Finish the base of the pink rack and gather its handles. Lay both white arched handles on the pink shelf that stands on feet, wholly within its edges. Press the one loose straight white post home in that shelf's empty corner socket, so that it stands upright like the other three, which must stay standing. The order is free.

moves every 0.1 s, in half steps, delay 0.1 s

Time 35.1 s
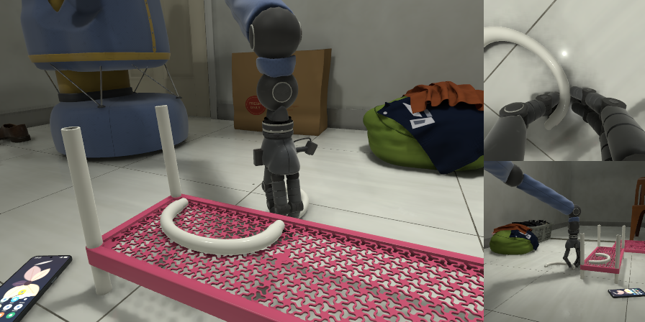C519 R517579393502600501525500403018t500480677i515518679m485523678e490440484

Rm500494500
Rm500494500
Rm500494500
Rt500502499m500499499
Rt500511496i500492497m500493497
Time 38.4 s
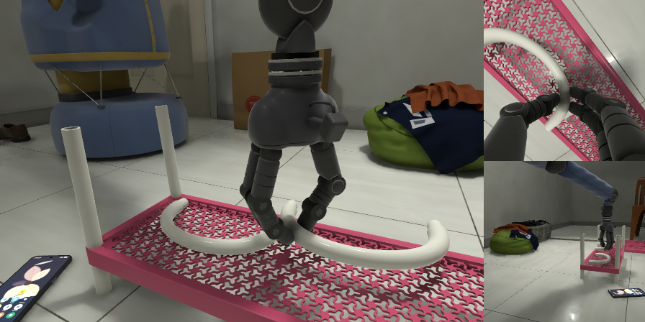C519 R515554335501600499403501474013t500482676i515517678m485517678e455432423

R500528488
R502512498
hold
hold
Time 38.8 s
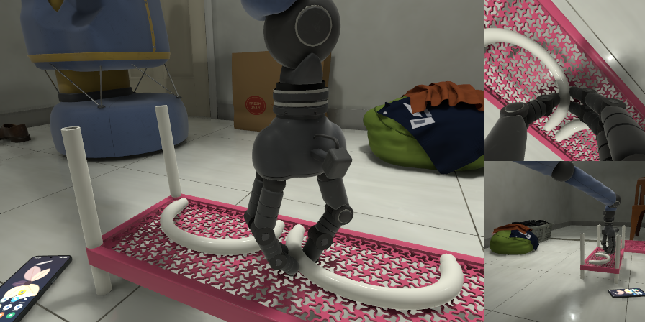C519 R516559332502600498403501477013t500482676i515517678m485517678e451437420

hold
Rt500518492i500485494m500485494
Rt500506498i500495499m500495499
R499496504t500499500i500501500m500501500
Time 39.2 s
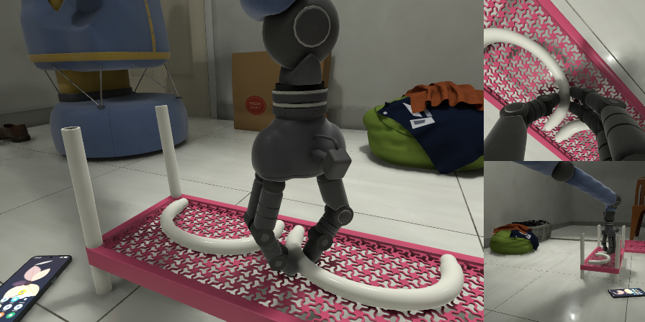C519 R515559332502600498403501477013t500481676i515517678m485517678e451437420

Rt500498500i500502500m500502500
Rt500497500i500503500m500503500
R496496503t500497500i500504500m500504500
Rt500496500i500505500m500505500
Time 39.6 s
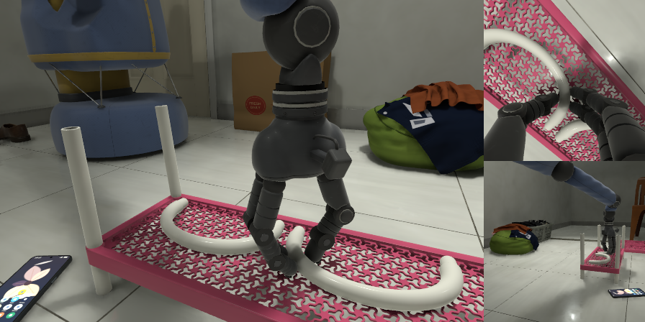C519 R515559332502600498403502477021t500477676i515521678m485521678e451437420

hold
hold
Rt500499500
Rt500499500
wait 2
R499466504t500492500i500509500m500508500
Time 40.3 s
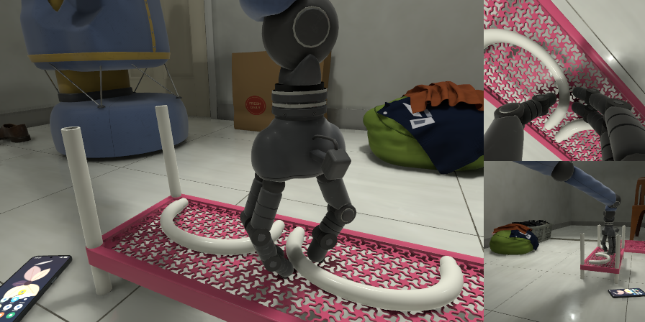C519 R515559332502600498403502477028t500474677i515524678m485525678e451437420

R499434504t500483500i500517500m500517500
R499404506t500483500i500517500m500517500
R495396509500500502500
R493390511
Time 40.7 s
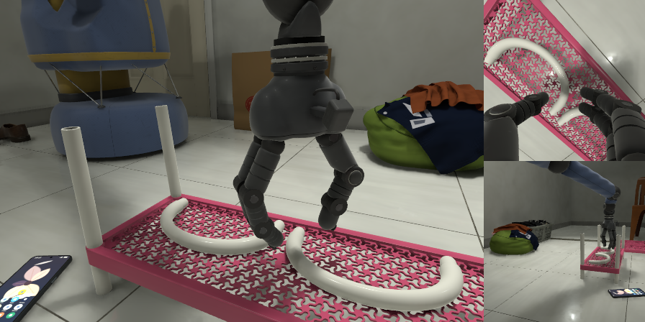C519 R515542333503600498403502477061t500457677i515541678m485541678e459422426

R491394511
R490402513500500502500
R490412513e508444515
R492428513e504450512
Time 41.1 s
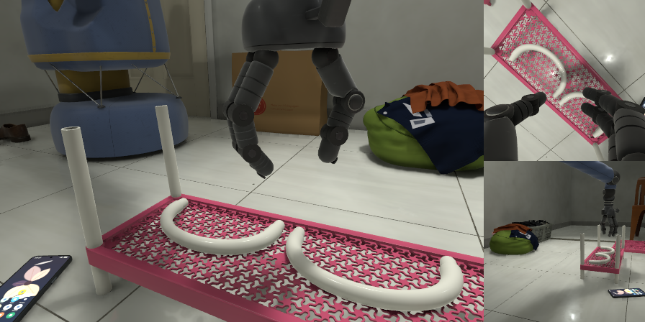C519 R513522335502600498403502477064t500456677i515542678m485543678e464405433

R491442509e499466504
R495466507e498490500
hold
hold
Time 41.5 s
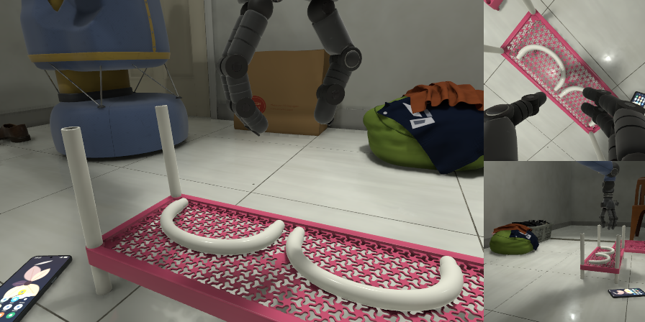C519 R512514336502600498403501477064t500456677i515542678m485543678e465399436

hold
hold
hold
hold
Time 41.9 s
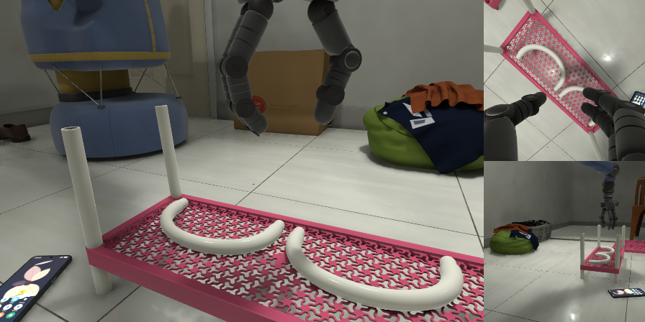C519 R512514336502600498403501477064t500456677i515542678m485543678e465399435

hold
hold
hold
hold
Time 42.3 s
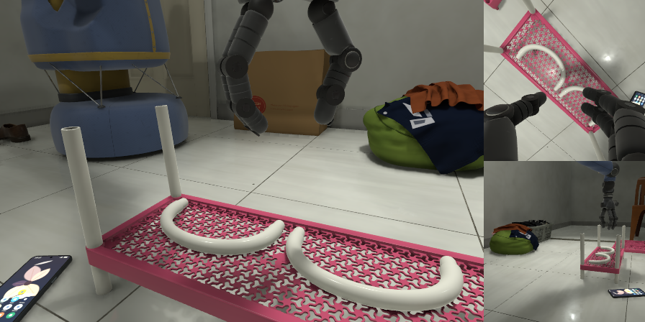C519 R512514336502600498403501477064t500456677i515542678m485543678e465399435

done
